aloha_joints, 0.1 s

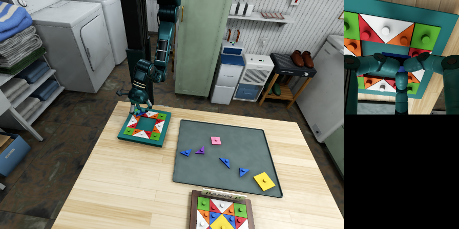R joints 98 31 105 -12 -97 -167, -11 -475 75, 1 0 -100, 45 89 0, 8, tips 0 -12 135, 11 6 136, -11 6 136. Torso joints 603. Base. Camera 202 -1088 732, -5 68 -73, 99 11 4
[1.708, 0.544, 1.825, -0.207, -1.691, -2.911, 0.06, 0.000, -0.012, 0.135, 0.011, 0.006, 0.136, -0.011, 0.006, 0.136, 0.603, 0.000, 0.000, 0.000]

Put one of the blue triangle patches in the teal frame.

[1.704, 0.543, 1.826, -0.211, -1.691, -2.910, 0.00, 0.000, 0.000, 0.126, -0.007, -0.004, 0.120, 0.007, -0.003, 0.120, 0.603, -0.001, 0.000, 0.000]
